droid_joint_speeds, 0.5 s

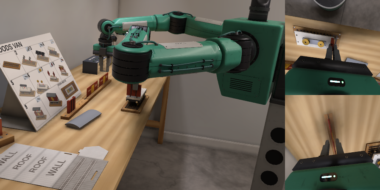R joints 96 -5 -104 47 -76 84 123, 720 73 86, 0 0 -100, -96 -29 0, 21. L joints 85 63 -82 130 91 -94 -97, 434 263 101, -1 -1 -100, -27 96 -1, 4. Torso joints 596. Base. Camera -123 1309 463, 42 -85 -32, -88 -47 8

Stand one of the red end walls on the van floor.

[0.00, 0.00, 0.00, 0.00, 0.00, 0.00, 0.00, 0.81, -0.01, 0.00, -0.01, 0.00, -0.01, 0.01, 0.00, 1.00, 0.000, 0.000, 0.000, 0.000]
